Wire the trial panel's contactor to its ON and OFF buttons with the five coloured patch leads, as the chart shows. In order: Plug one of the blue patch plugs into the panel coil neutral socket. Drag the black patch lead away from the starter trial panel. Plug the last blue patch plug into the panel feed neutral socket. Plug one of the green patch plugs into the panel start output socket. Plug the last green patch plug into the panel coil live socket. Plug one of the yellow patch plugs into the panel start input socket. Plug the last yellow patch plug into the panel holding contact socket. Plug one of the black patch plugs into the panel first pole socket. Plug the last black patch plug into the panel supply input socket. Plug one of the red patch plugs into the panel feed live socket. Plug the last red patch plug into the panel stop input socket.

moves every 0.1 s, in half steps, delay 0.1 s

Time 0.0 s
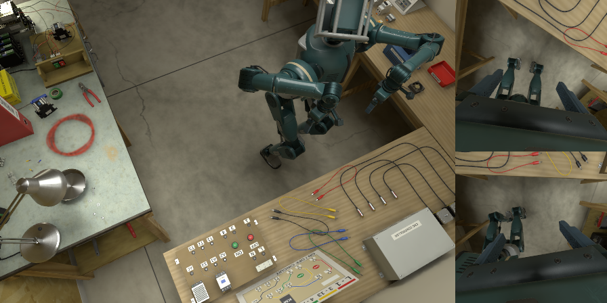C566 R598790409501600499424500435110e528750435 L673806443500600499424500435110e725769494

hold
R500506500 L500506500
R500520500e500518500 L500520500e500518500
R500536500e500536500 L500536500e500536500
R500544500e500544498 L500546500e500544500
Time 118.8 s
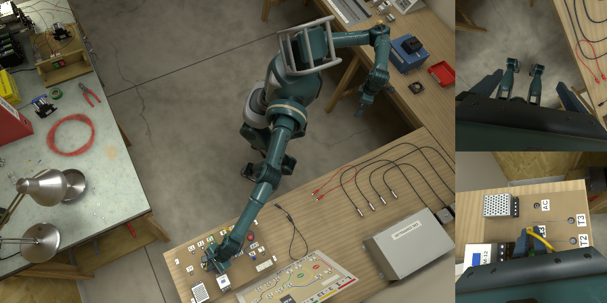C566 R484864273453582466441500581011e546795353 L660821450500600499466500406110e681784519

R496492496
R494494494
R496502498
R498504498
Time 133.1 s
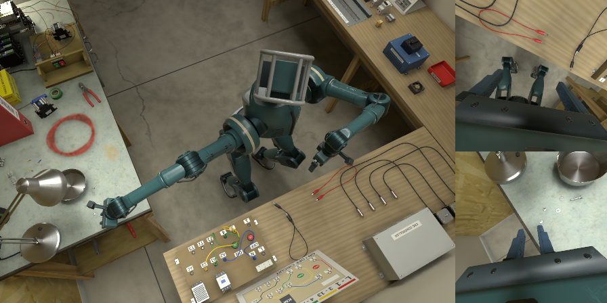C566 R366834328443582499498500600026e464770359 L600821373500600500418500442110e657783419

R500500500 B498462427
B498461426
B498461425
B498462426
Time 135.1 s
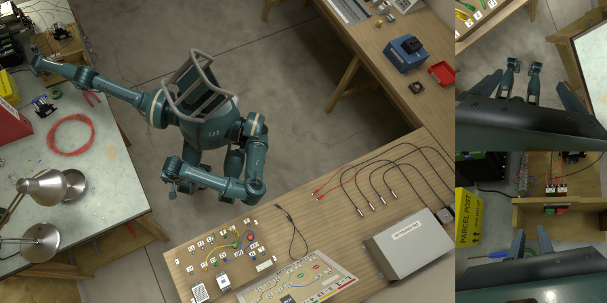C566 R279834514465582545579500562026e362770454 L455821354500600500405500531110e525783335

B500491482
B500493487
B500496492
hold
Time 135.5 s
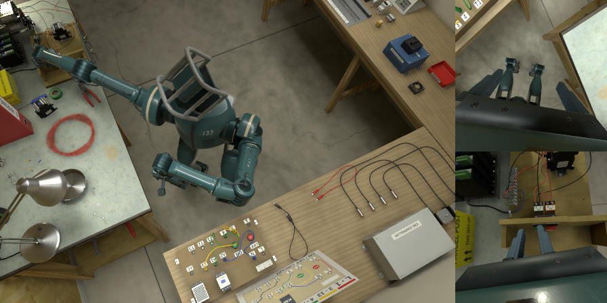C566 R280834524467582547581500558026e360770460 L448821356500600500406500535110e518783335

hold
hold
hold
L510504500506498500460
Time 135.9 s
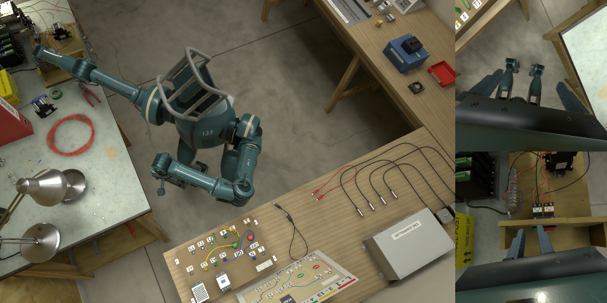C566 R280834524467582547581500558026e360770460 L449821356499600500406500535110e518783335

L524510498516496500460
L544516494528494502460
L564522493540492502460
L582530491550486503460
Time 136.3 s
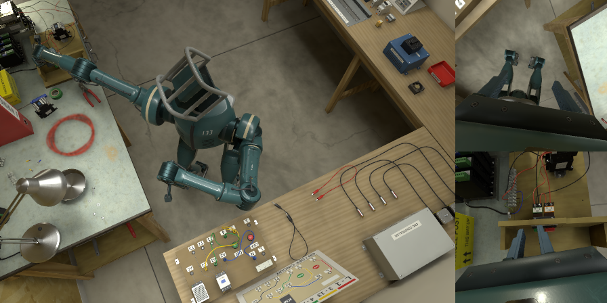C566 R280834524467582547581500558026e360770460 L458824355498598520405492530082e529792331

L594534491554482505460
L604536489556480505460e632572511
L606536489554476505462e634568529
Re500498500 L608538489550472505500e633564547
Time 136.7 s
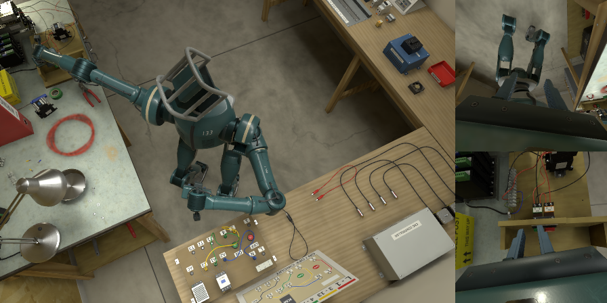C566 R280834524467582547581500558026e360771460 L480832353488581557402480508046e558809333

L612538489548468505500e629552565
L612540487542464504500e627534583
L612540485536462504500
L612540485530460504500
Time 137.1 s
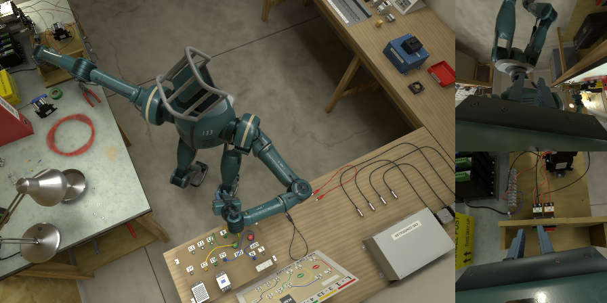C566 R280834524467582547581500558026e360770460 L505841350466558574406478474026e586817350

L614540485524458502500
L614540485518460498500
L614542485512460494500
L614542485506462492500
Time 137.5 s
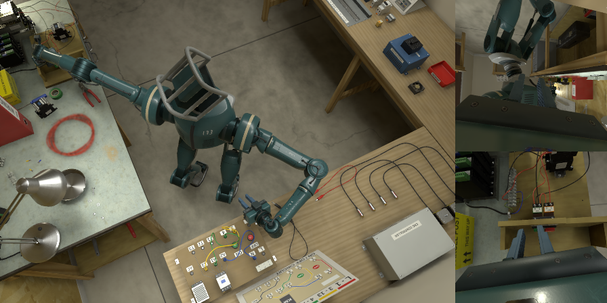C566 R280834524467582547581500558026e360770460 L527849347445547569417483446026e599815367

L614542485504466488500
L610546487502472486500
L606550489500478484500e512490534
L592556493500486482500
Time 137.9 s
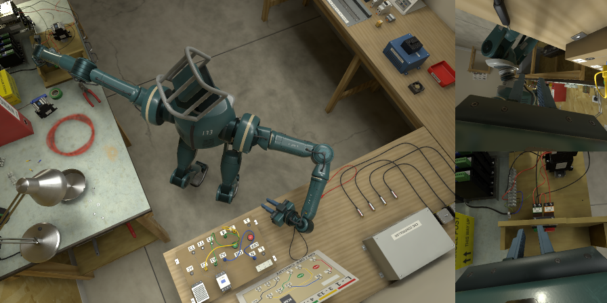C566 R280834524467582547581500558026e360770460 L552858344434551555432491427026e606808382

L576558495500492484500
L550556499502496488500
L528548500502500492500
L512532502502502494500
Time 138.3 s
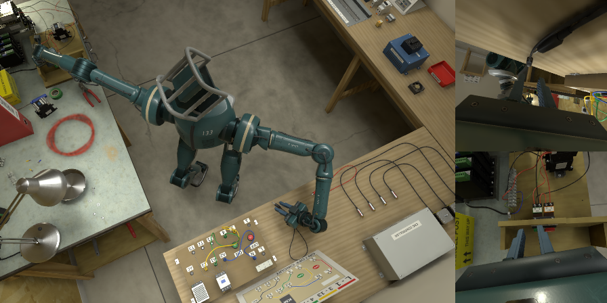C566 R280834524467582547581500558026e360770460 L567872343436557552436499423026e606809383

L504518502
hold
hold
hold
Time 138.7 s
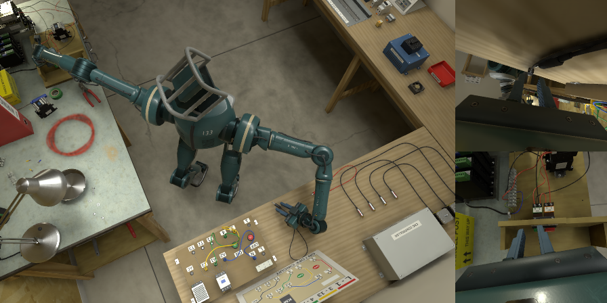C566 R280834524467582547581500558026e360770460 L568874343437558552436500423026e606810382

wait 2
L500502500
L498504504502496500500
L498508506502492500500
L498508506500492500500
L498510506
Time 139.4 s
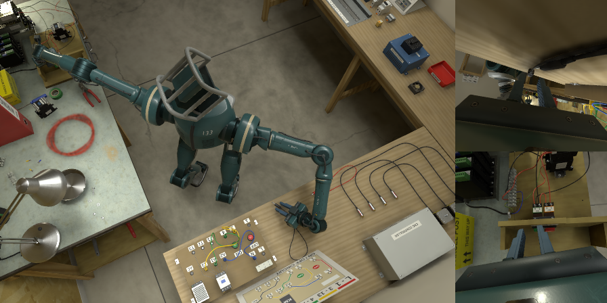C566 R280834524467582547581500558026e360770460 L568875344436557551438500421026e606809383

L496510504
L496510504
L496510504
L498510504
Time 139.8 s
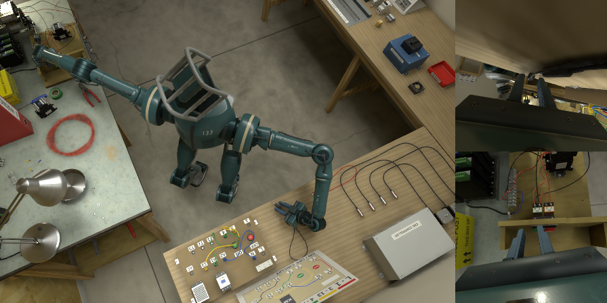C566 R280834524467582547581500558026e360770460 L567877345435557549440500420026e606809383

L498510504
L500500500
hold
hold
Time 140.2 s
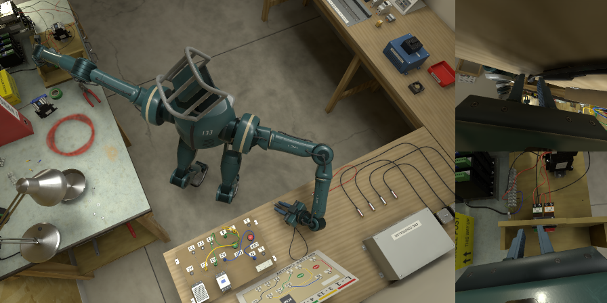C566 R280834524467582547581500558026e360770460 L567878345435557549440500420026e606809383

hold
hold
hold
L500500500500500500474
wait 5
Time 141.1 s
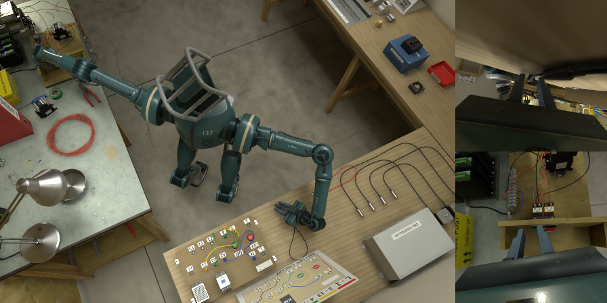C566 R280834524467582547581500558026e360770460 L567878345435557549440500420021e606809383

hold
hold
hold
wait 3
L500486500
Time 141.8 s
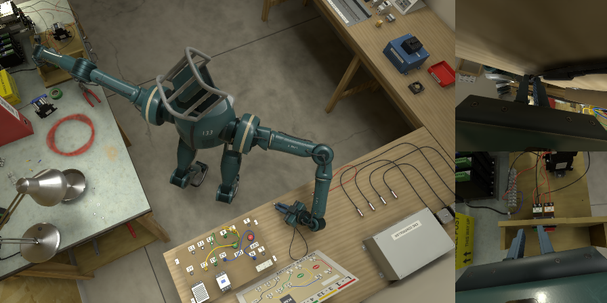C566 R280834524467582547581500558026e360770460 L567878345435557549440500420011e606809383

L498470498496502500500
L492444496486504500500
L486422492476504500500
L478404486464506498500
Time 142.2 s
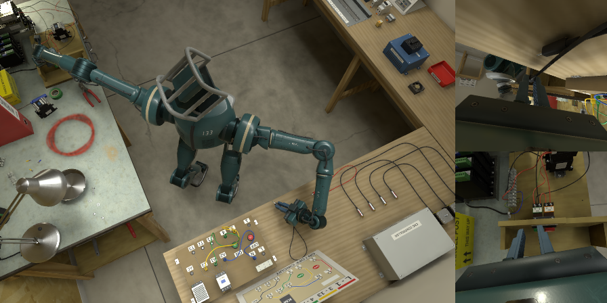C566 R280834524467582547581500558026e360770460 L566868345436561546438494422011e607807386

L468396482454508497500
L456400474448512495500
L444408467446514493500
L428426457446516489500
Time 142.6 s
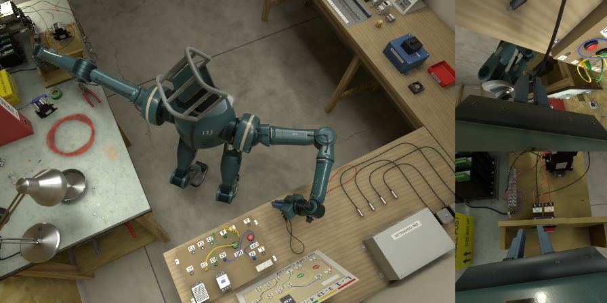C566 R280834524467582547581500558026e360770460 L557846340441577526432470433011e608802398

L415444451448518487500
L405462447450518483500
L401476445450518481500
L397488443450520479500
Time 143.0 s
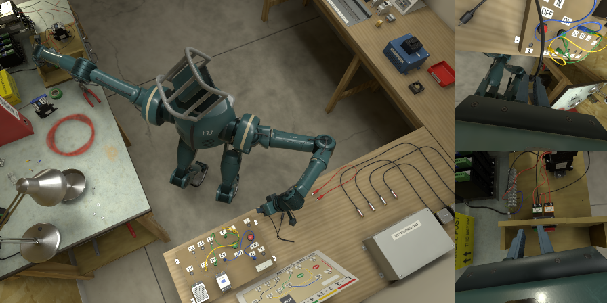C566 R280834524467582547581500558026e360770460 L535835328455589496418457462011e606807385

L397496441452520475500
L397500441454520473500e437534371
L397502443456522472500e415524373
L399508443456520468500
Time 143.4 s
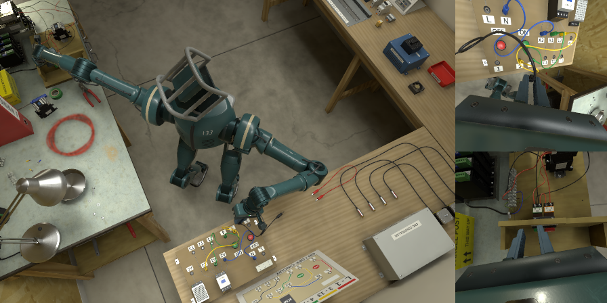C566 R280834524467582547581500558026e360770460 L515834316468591473408464487011e597813364

L403518445458520464500
L417536453464518466500
L432558461470516470500
L452578473478512476500
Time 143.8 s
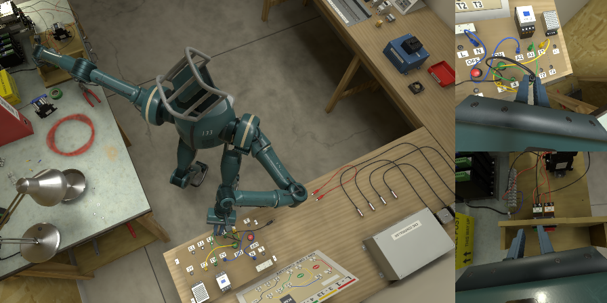C566 R280834524467582547581500558026e360770460 L495840305486586450401488508011e575817341

L474588484486506484500
L490580494494504492500
L498562498
L500540500500500500500
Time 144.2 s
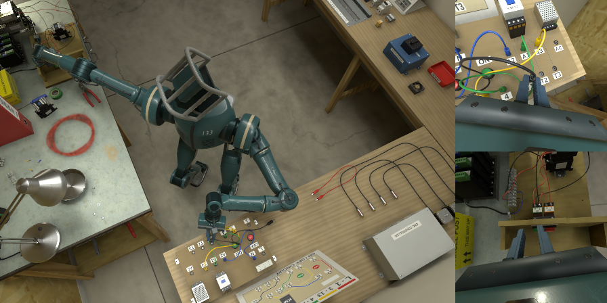C566 R280834524467582547581500558026e360770460 L489856302492582443401500514011e567824338

L500522500
hold
hold
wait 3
L504502498
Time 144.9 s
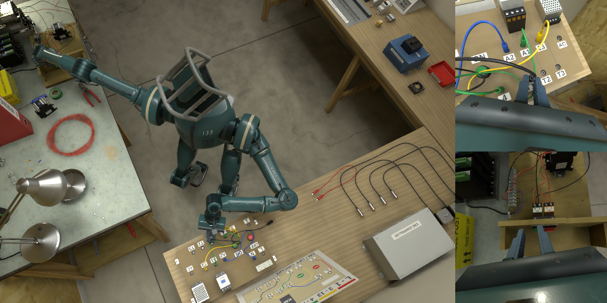C566 R280834524467582547581500558026e360770460 L489861302492582443401500513011e567826338

L506506496
L506506496
L504506496
L502510498
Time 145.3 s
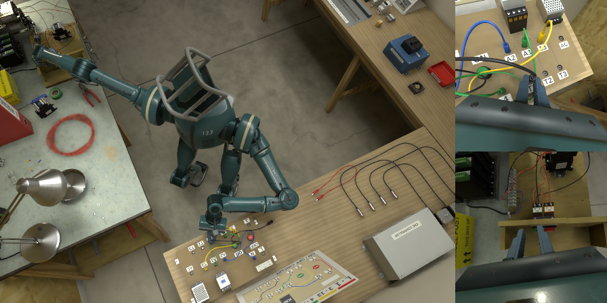C566 R280834524467582547581500558026e360770460 L490862301492582443401500513011e568826339

L502512500
L500514500
L500512500
L500510498
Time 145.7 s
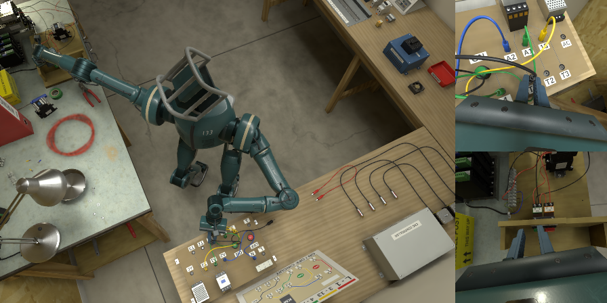C566 R280834524467582547581500558026e360770460 L490864301492582443401500513011e569827339

hold
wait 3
L502512500
L502520500
L500526498
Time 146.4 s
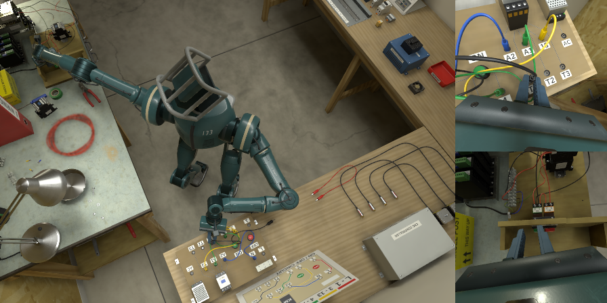C566 R280834524467582547581500558026e360770460 L490865301492582443401499513011e569828340

L500528498
L502532498
L502538500
L502534500
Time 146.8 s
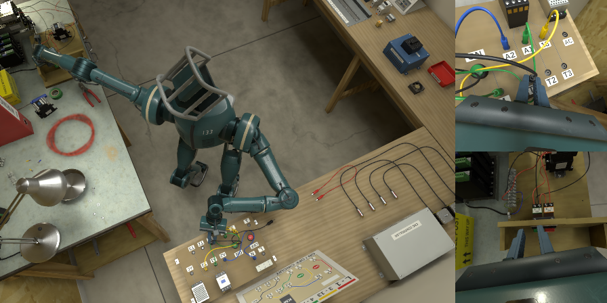C566 R280834524467582547581500558026e360770460 L490867301492581442401499513011e569829340

hold
hold
L502516498
L502504498
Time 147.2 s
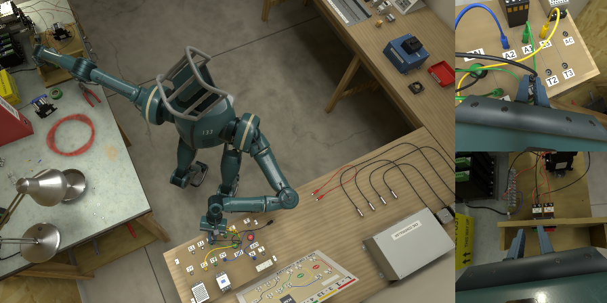C566 R280834524467582547581500558026e360770460 L490868301491580441401499513011e569829340

L502500498
hold
hold
hold
L500498498
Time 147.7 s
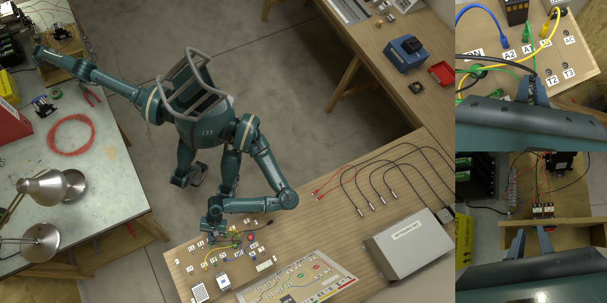C566 R280834524467582547581500558026e360770460 L490868301492582443401499513011e569829340

hold
hold
L502498498500500498515
hold
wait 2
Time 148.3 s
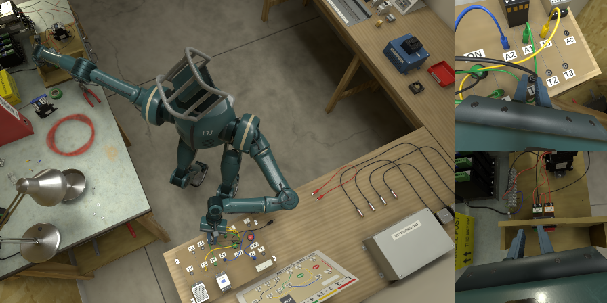C566 R280834524467582547581500558026e360770460 L490867301492582443401500513020e569828340

hold
hold
L500494504
L500482510
L502462520
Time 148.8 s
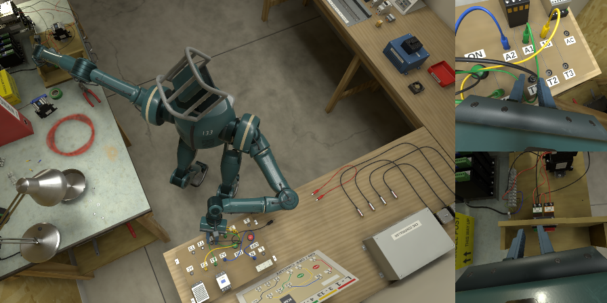C566 R280834524467582547581500558026e360770460 L490867301492582443401500513026e569828339

L504438530
L504418534
L504404534
L504406526
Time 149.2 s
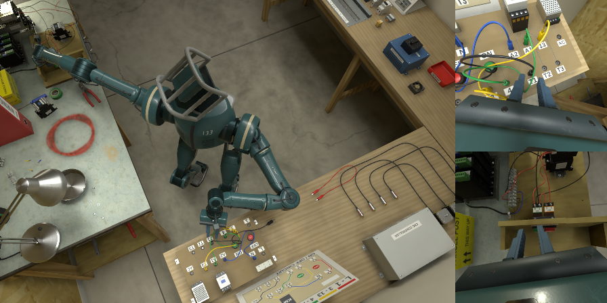C566 R280834524467582547581500558026e360770460 L491851308492582443401500513026e568821338

L502420518e492460490
L500444510e496460494
L500468504e500466498
L500484502e502482498
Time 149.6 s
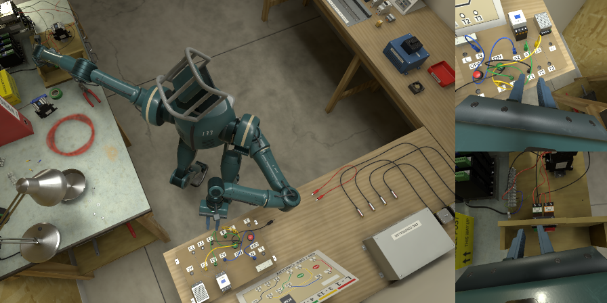C566 R280834524467582547581500558026e360771460 L492836312492582443401500514026e567814337

Le502496500
hold
hold
hold
B500502500
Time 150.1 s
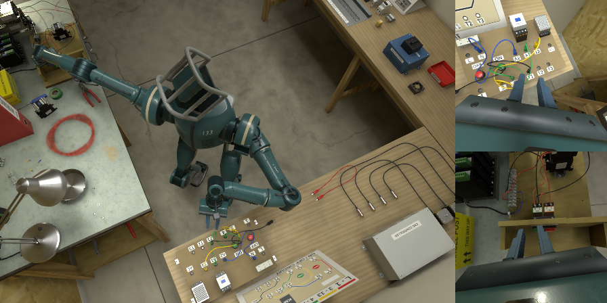C566 R280834524467582547581500558026e360770460 L492834312492582443401500513026e567812337

B500508501
B501515502
B502522503
B502527503
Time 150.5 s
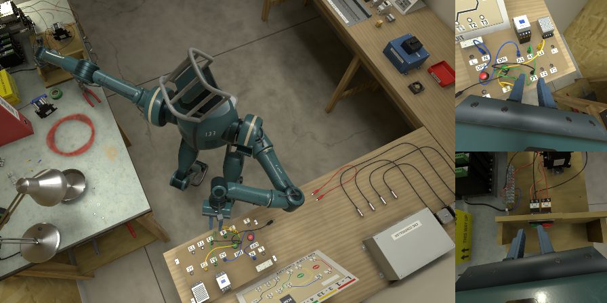C566 R285834520467582547581500558026e366770457 L498834309493582443401500513026e573812334

B501531503
L502500500 B501531503
B502528503
B502523503
